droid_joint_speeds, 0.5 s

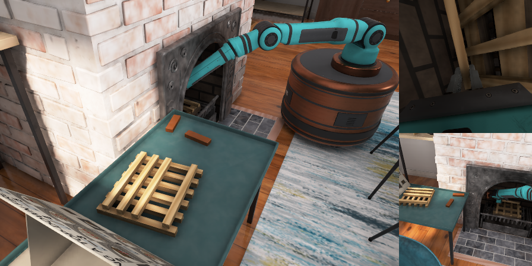R joints 118 83 39 -55 49 -8, -606 -950 229, -69 3 -73, 71 27 -66, 19. Base. Camera 588 -1721 1100, -58 55 -60, 66 75 3

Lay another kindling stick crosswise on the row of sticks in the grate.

[0.00, 0.00, 0.00, 0.00, 0.00, 0.00, 0.67, 0.000, 0.000, 0.000]
